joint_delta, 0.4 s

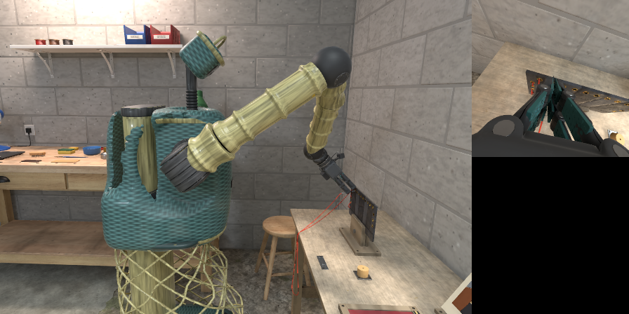R joints 128 3 52 115 -115 -60 -58, 703 149 917, 70 1 -71, 1 -100 0, 3. Torso joints 545. Base. Camera 271 -1118 1326, -5 98 -22, 100 5 0

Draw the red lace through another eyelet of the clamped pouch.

R500483484512428471565497 B500500500
